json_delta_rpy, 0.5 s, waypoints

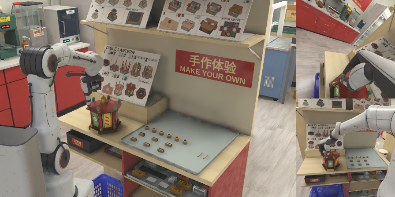R 586 74 169, 3 2 -100, 87 49 3, 1, tips 22 51 176, 23 83 178, 10 64 89, -14 61 79, -31 59 72. Base. Camera -814 -572 831, 90 21 -39, 22 -97 0

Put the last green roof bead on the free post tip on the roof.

{"arm": {"position": {"x": -0.4, "y": 0.0, "z": -12.1}, "grip": 0.00, "thumb": {"thumb_x": 1.4, "thumb_y": 11.9, "thumb_z": -3.7}, "index": {"index_x": 1.5, "index_y": -12.0, "index_z": -3.8}, "middle": {"middle_x": 0.0, "middle_y": 0.0, "middle_z": -0.1}, "ring": {"ring_x": -0.2, "ring_y": 0.4, "ring_z": -0.3}, "little": {"little_x": 0.6, "little_y": 0.0, "little_z": 0.0}}, "base": {"forward": 0.1, "left": 0.1, "turn_left": 0.0}}
